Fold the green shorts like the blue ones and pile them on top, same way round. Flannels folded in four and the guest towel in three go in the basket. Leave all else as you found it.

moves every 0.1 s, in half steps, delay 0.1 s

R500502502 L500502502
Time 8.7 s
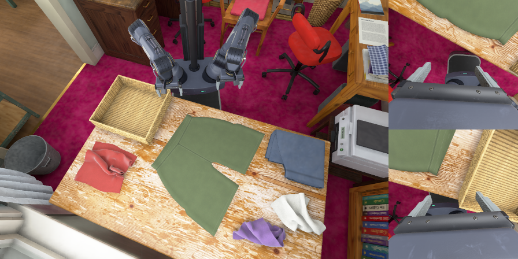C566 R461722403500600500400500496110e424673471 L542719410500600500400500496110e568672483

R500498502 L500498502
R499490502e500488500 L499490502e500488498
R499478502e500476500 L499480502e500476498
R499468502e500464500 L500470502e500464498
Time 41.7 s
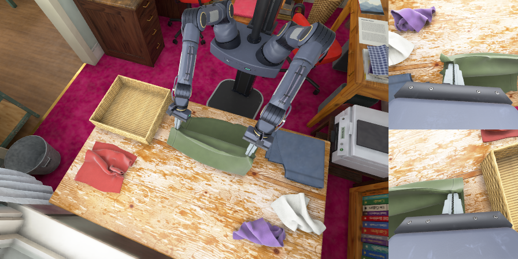C566 R470732357478591464415500552003e498642446 L555709311477591464415499552002e609628394

hold
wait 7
R506504515495500503500 L512504524495500503500
R513506526489500507500 L523510544487500507500
R519506532486500510500 L530510554485500508500
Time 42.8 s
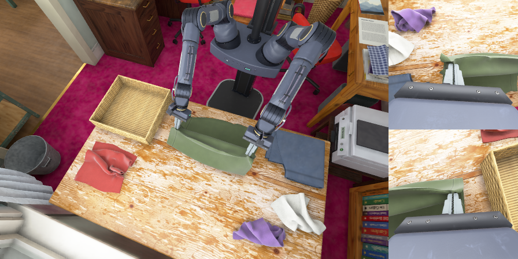C566 R470732358477590463414500552003e498640447 L556709312477590463415499552002e610626395

R516508531486500510500 L528514553485500508500
R516510529485500508500 L526518547487500507500
R516512529487500507500 L526520547487500507500
R516512529487500507500 L529520548485500508500
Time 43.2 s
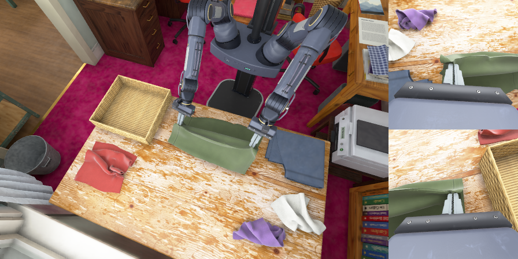C566 R474734364472584453414500552003e506633448 L562712323472584454415500552002e615617402

R516514529488502509500 L526520547485500508500
R516518529488502509500 L526524545487500507500
R518518529487500507500 L526530545487500507500
R518520529487500507500 L526532547487500507500
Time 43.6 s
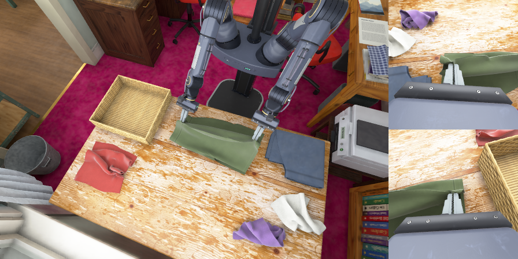C566 R477736370467577446415500552003e523631443 L567716333467577445415500552002e613612408

R516522529486500510500 L526534547487500507500
R515522527486500510500 L527536543487500507500
R515524525487500507500 L527538541487500507500
R514524523487500507500 L524540539487500507500
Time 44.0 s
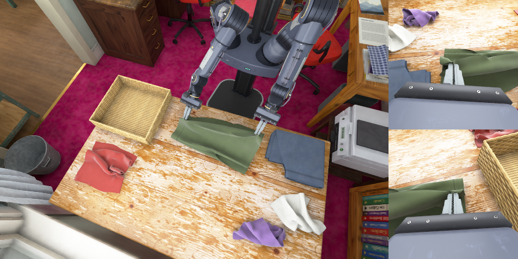C566 R480740375463570439415500552003e544639438 L573723342463570439415500552002e607612410

R512526524489500507500 L521540536489500507500
R512526524491502506500 L519540534491500506500
R512526522493502504500 L519542534493500504500
R511528520493500504500 L519544532495500503500
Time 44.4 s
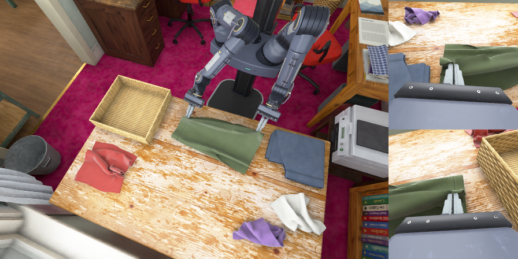C566 R483745380459563434415500552003e556650435 L578731349460563434415500552002e601619404

R509530518495500503500 L518546531495500503500
R508530516495500503500e524542496 L515546527493500504500
R508528516495500503500e524542498 L515546525493500504500
R503518512e518528499 L510530516
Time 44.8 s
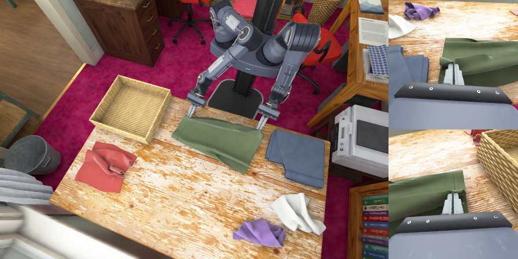C566 R485751383458559431415500552003e562659434 L581741355458559431414500552002e597629396

R501508506498500500500e502508500
Re500496500
L499500502
hold
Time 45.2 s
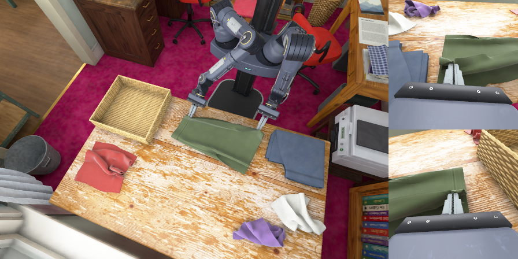C566 R486754385457557430415500552003e564664434 L582745357457557430414500552002e596635392

hold
hold
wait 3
R499506502 L498514499
R498512500498500500500 L497526495498502500500
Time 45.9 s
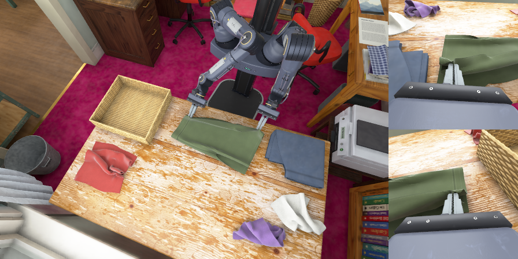C566 R486754385457557430415500552003e564664434 L582745357457557430414500552002e596635392

R498514500496500501500 L497530495496502501500
R500514502 L495530495
R499514502499500502500 L495530495498500500500
R498514500497500503500 L495530495496500501500
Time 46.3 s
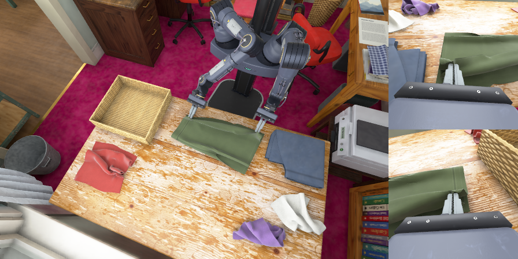C566 R486757384457556429415500552003e565668433 L581752355457556429415500552002e594643388

R498514500 L495532495
R498514500 L495530495
R498516500498500500500 L497530495499500502500
R499514502496500501500 L497528497497500503500
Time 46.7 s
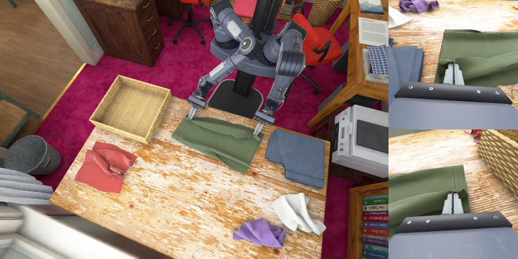C566 R486759384456554428415500552003e565671433 L580757354456554428415500552002e593649386

L498518499
R500504502
hold
L499500502
hold
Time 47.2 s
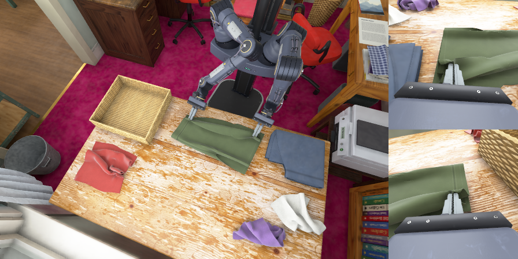C566 R486760384456553428415500552003e566674433 L580761353456553428415500552002e592654384

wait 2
R496488499497500503500 L495478495496500501500
R495476495491500506500 L491456488491500504500
R494472493489500507500 L488446485489500507500
R494474493489502505500e514504505 L488450485491500506500e502460518
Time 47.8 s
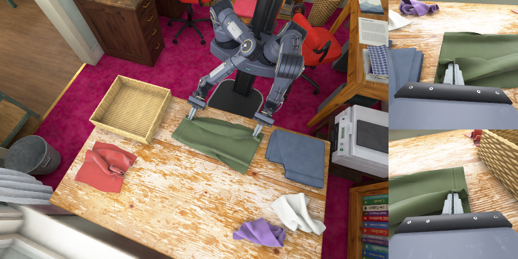C566 R485758383455550426414500552003e567674433 L579756352455550426415501552002e593651385

R492472492489502505500 L485448481491500506500
R492472492491500506500 L485448481489500507500
R491474490491500506500 L484448479489500507500
R491474490489500507500 L484450479489500505500
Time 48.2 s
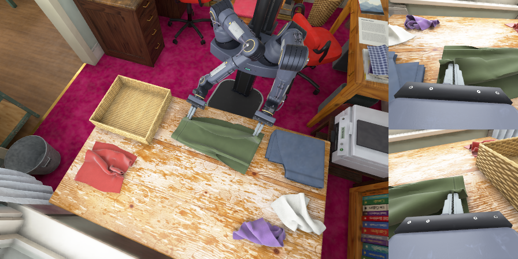C566 R484752381453543423415500552003e569675434 L576745347453543423415500552002e594643389

R491474490489500507500 L484452477489500505500
R491474488489500507500 L483450475489500507500
R490474486489500507500 L481450474491500506500
R488474486491500504500e500502500 L481450474491500504500
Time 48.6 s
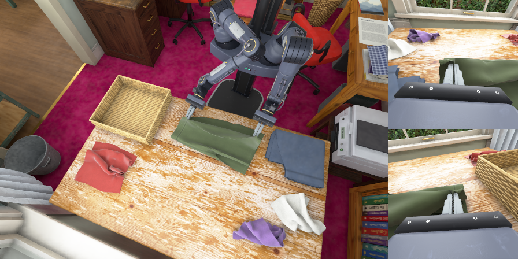C566 R482746378451535420415500552003e570676435 L573734342451535420415500552002e596636392

R488472485493500504500 L480448470491500504500
R487472481491500504500 L477448467491500506500
R486472479491500504500 L477450467493500506500
R484472479491500506500 L477448465491500504500
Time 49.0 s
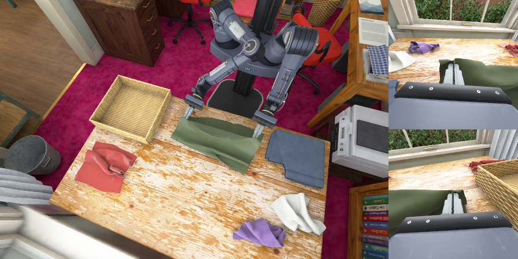C566 R480740374450528418415500552003e569676434 L569723335450528418415500552002e597630395

R484474479491500506500 L475450465491500504500e500478516
R484476479491500504500 L475456465491500506500e497484513
R484478479493500504500e480490493 L477460467493500506500
R486482479493500504500e475480492 L477464467491500504500
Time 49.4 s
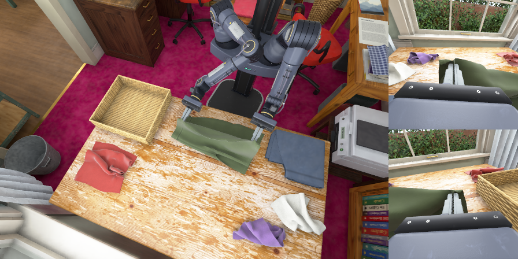C566 R476734369449521417415500552003e568676434 L563713327449521417415500552002e598626398

R487484481493500504500e480490493 L478468470491500504500
R485486483493500504500e486498495 L481472472493500504500
R487486483493500504500 L481474472495500503500
R487488483493500504500 L481476472493500504500
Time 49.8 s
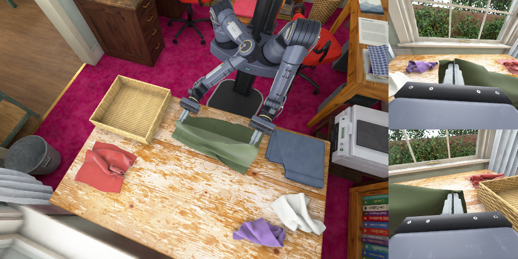C566 R474730364449516416415500552003e564675432 L559706320449515416415500552002e597625399

R487488483493500504500 L481476474493500504500
R487490483493500506500 L483478473493500504500
R487490481493500504500 L481480474493500506500
R487492483493500504500 L481484474493500506500
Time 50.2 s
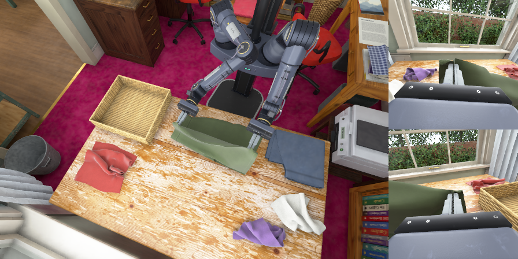C566 R471728360448510415415500552003e561677431 L555700313448510415415501552002e597626399

R485494483493500504500 L481486474493500504500
R488496485495500503500e482504494 L484488477495500503500
R492496492e484498496 L491494488
R498498499498500500500e496494499 L498498499498502500500
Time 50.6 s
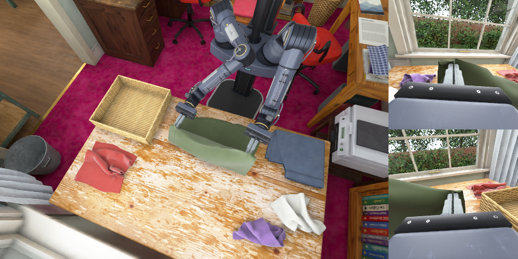C566 R468726356448504415415500552003e558679430 L551698307448504415415500552002e595629397

Re496496499
L500498502
hold
hold
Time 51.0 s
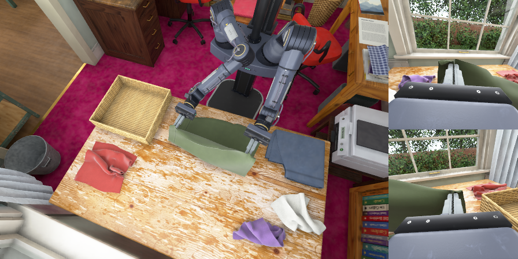C566 R468726355448504415415500552003e557679430 L551697306447504415415500553002e595629396

hold
hold
hold
hold
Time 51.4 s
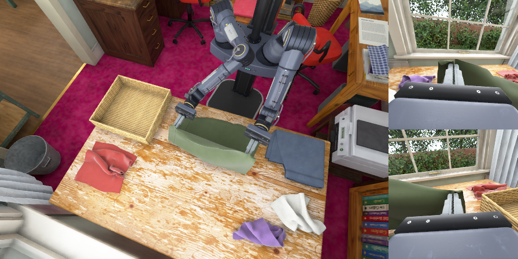C566 R468726355448504415415500552003e557679430 L551697306447504415415500553002e595630396

hold
hold
hold
hold
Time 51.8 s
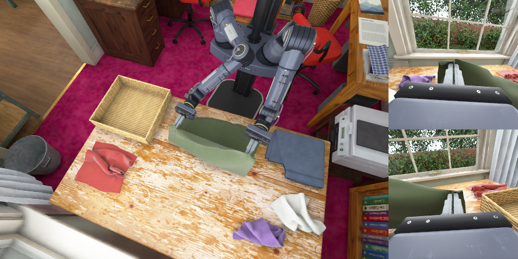C566 R468726355448504415415500552003e557679430 L551697306447504415415500553002e595630396

hold
hold
hold
hold
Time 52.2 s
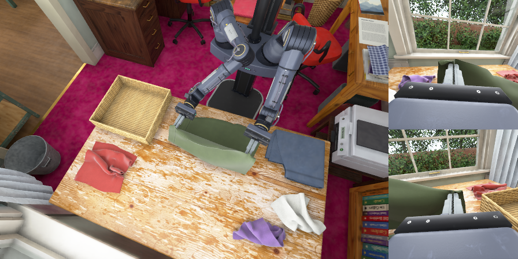C566 R468726355448504415415500552003e557679430 L551697306447504415415500553002e595630396

hold
hold
hold
hold
